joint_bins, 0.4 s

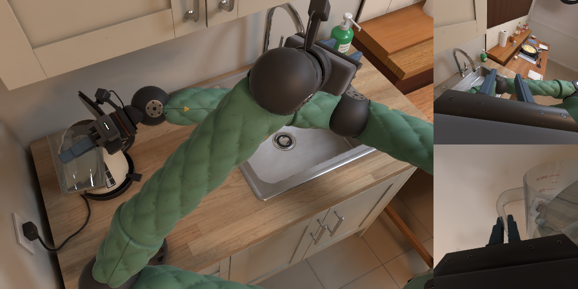R joints 82 -22 -70 59 -70 32 24, 687 670 1259, -12 98 -17, 48 -9 -87, 9. L joints 78 53 -23 132 -73 71 18, 513 162 1487, 36 -85 -37, -92 -39 0, 40. Torso joints 685. Camera 155 572 1930, 52 -24 -82, -44 -90 -1

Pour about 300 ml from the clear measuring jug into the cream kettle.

131 128 125 124 145 126 125 0 127 128 128 129 128 128 128 92 130
